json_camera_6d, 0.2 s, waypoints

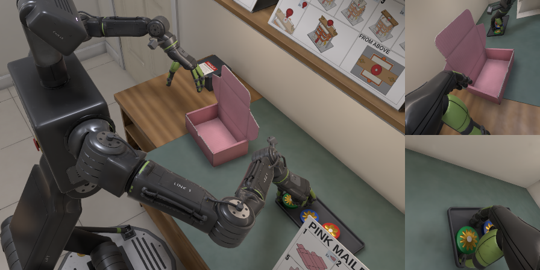R 283 204 1297, 0 69 72, 99 9 -9, 63, tips 15 8 125, 23 86 125, 6 85 125, -10 40 66, -21 39 60. L -65 -175 1481, -6 85 53, -96 -19 19, 96, tips 15 11 123, 21 -104 124, 4 -105 126, -13 -106 122, -28 -104 103. Base. Camera 1893, -1 -70 -72
{"right": {"position": [0.283, 0.204, 1.297], "rotation": [0.130, -0.713, 0.689, 0.992, 0.092, -0.092], "gripper": 0.063, "thumb": [0.015, 0.008, 0.125], "index": [0.023, 0.086, 0.125], "middle": [0.006, 0.085, 0.125], "ring": [-0.010, 0.040, 0.066], "little": [-0.021, 0.039, 0.060]}, "left": {"position": [-0.065, -0.175, 1.481], "rotation": [-0.265, 0.495, -0.828, -0.962, -0.190, 0.195], "gripper": 0.096, "thumb": [0.015, 0.011, 0.123], "index": [0.021, -0.104, 0.124], "middle": [0.004, -0.105, 0.126], "ring": [-0.013, -0.106, 0.122], "little": [-0.028, -0.104, 0.103]}, "base": [0.000, 0.000, 0.000]}

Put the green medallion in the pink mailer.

{"right": {"position": [0.288, 0.206, 1.298], "rotation": [0.131, -0.713, 0.688, 0.991, 0.094, -0.091], "gripper": 0.064, "thumb": [0.015, 0.007, 0.125], "index": [0.023, 0.086, 0.125], "middle": [0.006, 0.086, 0.125], "ring": [-0.010, 0.040, 0.067], "little": [-0.021, 0.039, 0.060]}, "left": {"position": [-0.065, -0.175, 1.481], "rotation": [-0.265, 0.494, -0.828, -0.962, -0.190, 0.195], "gripper": 0.096, "thumb": [0.015, 0.011, 0.123], "index": [0.021, -0.105, 0.124], "middle": [0.004, -0.105, 0.126], "ring": [-0.013, -0.106, 0.122], "little": [-0.028, -0.104, 0.103]}, "base": [0.000, 0.000, 0.000]}
